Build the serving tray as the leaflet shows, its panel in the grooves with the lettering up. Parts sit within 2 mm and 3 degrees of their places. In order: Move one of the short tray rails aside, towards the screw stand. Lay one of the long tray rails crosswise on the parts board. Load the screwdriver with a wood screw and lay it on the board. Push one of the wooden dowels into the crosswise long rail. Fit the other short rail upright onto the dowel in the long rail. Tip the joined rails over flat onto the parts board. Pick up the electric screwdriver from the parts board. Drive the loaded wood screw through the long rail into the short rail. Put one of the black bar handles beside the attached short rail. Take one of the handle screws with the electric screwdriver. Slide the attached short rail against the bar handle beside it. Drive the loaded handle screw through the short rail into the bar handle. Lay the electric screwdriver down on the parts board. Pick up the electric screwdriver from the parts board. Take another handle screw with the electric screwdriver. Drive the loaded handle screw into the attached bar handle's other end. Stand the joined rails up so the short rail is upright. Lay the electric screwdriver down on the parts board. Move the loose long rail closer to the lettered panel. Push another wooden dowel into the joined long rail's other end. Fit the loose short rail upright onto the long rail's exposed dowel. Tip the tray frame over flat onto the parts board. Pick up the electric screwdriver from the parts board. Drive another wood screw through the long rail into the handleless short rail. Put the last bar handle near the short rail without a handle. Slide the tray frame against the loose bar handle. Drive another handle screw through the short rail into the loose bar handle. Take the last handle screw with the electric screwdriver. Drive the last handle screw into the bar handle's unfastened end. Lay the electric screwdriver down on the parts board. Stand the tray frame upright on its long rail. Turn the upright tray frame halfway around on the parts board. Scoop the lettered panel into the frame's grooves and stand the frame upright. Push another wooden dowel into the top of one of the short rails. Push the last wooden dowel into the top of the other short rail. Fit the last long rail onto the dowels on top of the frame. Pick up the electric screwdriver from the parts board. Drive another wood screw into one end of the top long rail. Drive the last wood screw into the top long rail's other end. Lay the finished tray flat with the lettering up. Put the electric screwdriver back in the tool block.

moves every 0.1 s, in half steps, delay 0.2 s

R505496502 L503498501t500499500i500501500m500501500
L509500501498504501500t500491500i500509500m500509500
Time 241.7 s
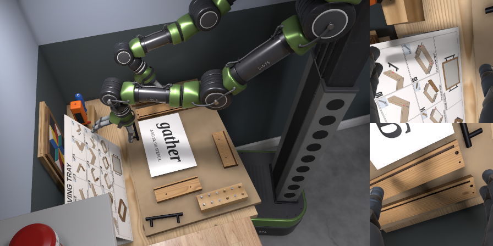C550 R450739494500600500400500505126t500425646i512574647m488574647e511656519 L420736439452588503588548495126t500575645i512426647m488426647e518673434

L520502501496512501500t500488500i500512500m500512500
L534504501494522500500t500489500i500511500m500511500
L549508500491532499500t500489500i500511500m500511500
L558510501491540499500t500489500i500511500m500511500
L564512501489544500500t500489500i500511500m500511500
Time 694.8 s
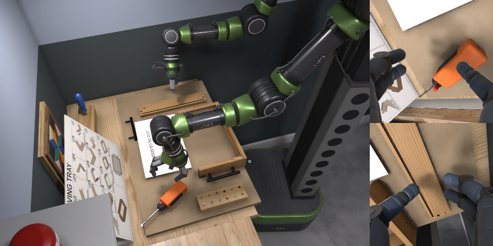C550 R477742512500600509499491600032t500475645i512524647m488524646e562676538 L474744396469595499591529470068t500543646i512458647m488458647e559673423

L532492465487544494500
L532492465489542493500
L530492470490538495500
L525494476492532496500
L519494483494524496500
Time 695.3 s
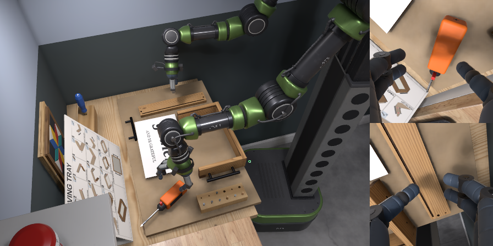C550 R477742512500600509499491600032t500475645i512524647m488524646e562676538 L480743389473596500578522441068t500543646i512458647m488458647e565676422

L513496489
L507496495497506499500
hold
hold
hold
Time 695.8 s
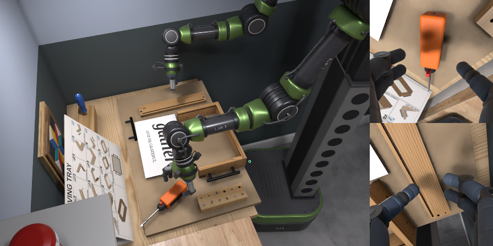C550 R477742512500600509499491600032t500475645i512524647m488524646e562676538 L483743386475597501569519430068t500543646i512458647m488458647e567678423

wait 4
L499514503t500495500i500505500m500505500
L494530502
L488552502t500497500i500503500m500503500
L485564501501502502500t500484497i500512498m500512498
L485566501t500499500i500501500m500501500
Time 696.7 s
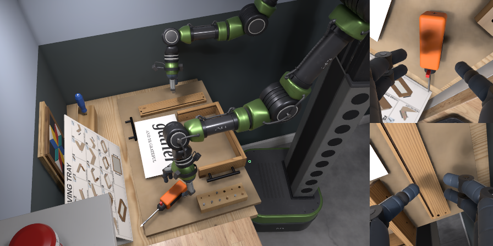C550 R477742512500600509499491600032t500475645i512524647m488524646e562676538 L482745386475597501569519430060t500539646i512462647m488462647e566677422

L486560503
L490548501
L492538503500500500500
L496524501
hold
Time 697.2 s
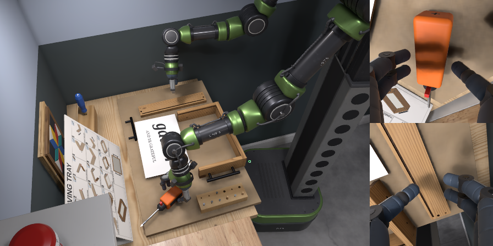C550 R477742511500600509499491600032t500475645i512524647m488524646e562676538 L478758386474597501569519430056t500537646i512464647m488464647e559673421

hold
hold
hold
Lt500491500i500508500m500508500
Lt500488500i500512500m500512500
Lt500488500i500512500m500512500
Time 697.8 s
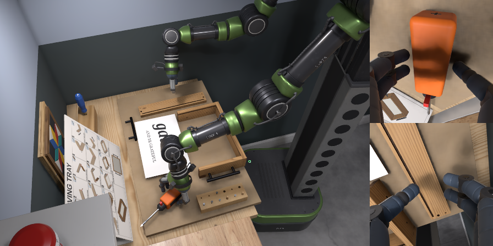C550 R477742512500600509499491600032t500475645i512524647m488524646e562676538 L478761386474597501569519430051t500534646i512466647m488466647e558672420

Lt500496499i500503499m500503499
Lt500484495i500510497m500510497
Lt500470486i500522492m500521492
Lt500462481i500529489m500529489
Lt500464482i500529489
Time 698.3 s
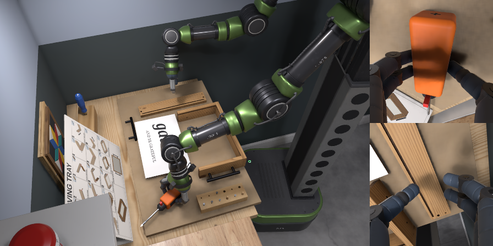C550 R477742511500600509499491600032t500475645i512524647m488524646e562676538 L478761386474597501569519430037t500527645i512472646m488473646e558672420

Lt500464482i500531488m500531488
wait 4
L503492501
hold
hold
hold
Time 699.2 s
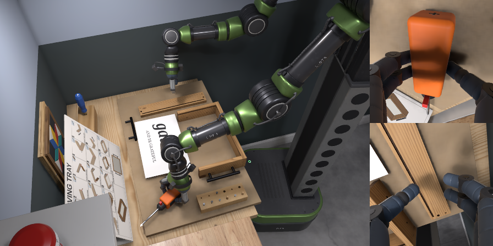C550 R477742511500600509499491600032t500475645i512524647m488524646e562676538 L478761386474597501569519430036t500526644i512473646m488473646e558672420

hold
L503472501
L505446502501498502500
L507418502506494506500
L516404503512490510500
L520410503521484518500
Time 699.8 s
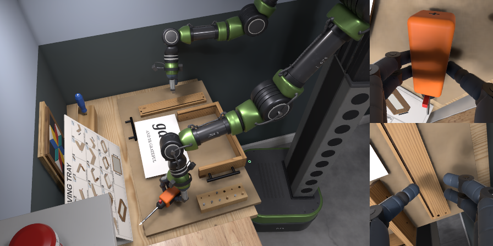C550 R477742511500600509499491600032t500475645i512524647m488524646e562676538 L478754386474596502569520431036t500526644i512473646m488473646e561674421

L527424503527478522500
L529440503532476525500
L529446503532474525500
L529448503534474524500
L529450504534476524500
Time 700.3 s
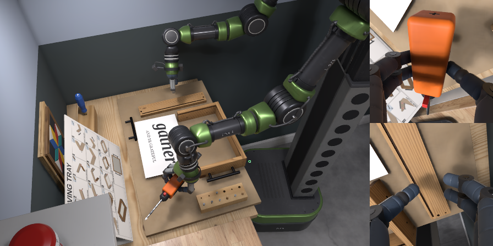C550 R477742511500600509499491600032t500475645i512524647m488524646e562676538 L482739387458590514574542447036t500526644i512473646m488473646e573680421

L531450504535476526500
L533450503535476526500
L533450503536476523500
L533450503536476523500
L533452503537476521500
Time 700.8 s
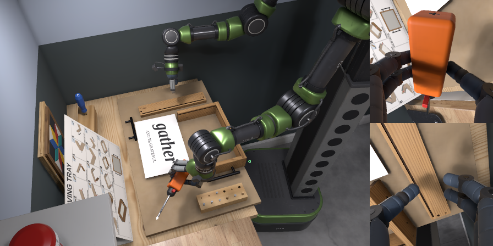C550 R477742511500600509499491600032t500475645i512524647m488524646e562676538 L488729387440576525571565474036t500526644i512473646m488473646e583683421

L533456503537474521500
L533456503537474521500
L535458502536474519500
L537458502538476518500
L537460502538476518500
